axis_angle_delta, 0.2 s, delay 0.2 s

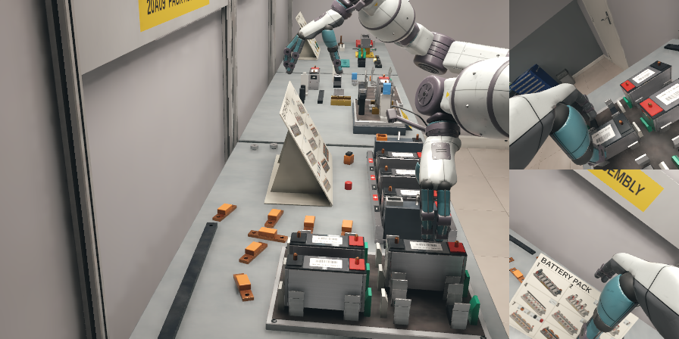R 780 -311 334, 0 0 -100, 100 0 0, 119, tips 21 -14 152, 30 130 154, 6 130 155. L 560 335 154, 0 -1 -100, -6 -100 1, 64, tips 21 -15 154, 29 -100 155, 6 -100 155. Base. Camera 814 1405 660, 8 -93 -35, -100 -8 0

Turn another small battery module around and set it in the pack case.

right position: 0.0 0.0 0.0; thumb: 0.0 0.0 0.0; index: 0.0 0.0 0.0
left position: 0.0 0.2 -2.4; rotation: 0.07 0.79 -0.61 0.1; gripper: 6.5; thumb: 0.0 0.0 0.0; index: 0.0 -0.1 0.0; middle: 0.0 0.0 0.0
base: 0.0 0.0 0.0
